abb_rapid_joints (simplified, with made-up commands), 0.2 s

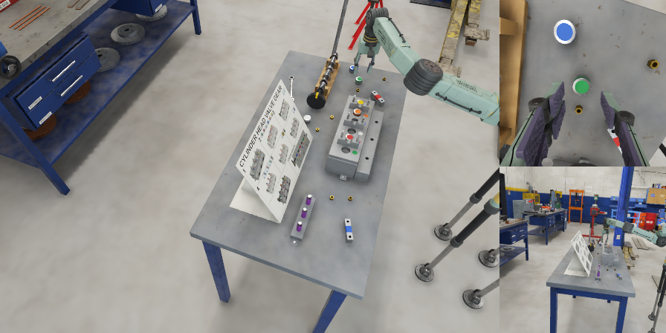R joints -31 109 94 77 -109 -90 15, 815 -86 83, 0 0 -100, -87 -50 0, 46. Torso joints 602. Base. Camera 407 1252 1107, 38 -47 -80, -80 -60 -3
MoveAbsJ [-30.9,109.1,94.4,76.7,-109.3,-90.2,15.1], v10, fine, tool0;
g_MoveTo 46.1;
Set_torso [602.2];
Set_base [0.0,0.0,0.0];

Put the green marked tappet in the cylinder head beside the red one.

MoveAbsJ [-31.2,107.9,94.9,77.6,-108.2,-89.1,14.7], v30, fine, tool0;
Set_base [0.0,0.1,0.0];
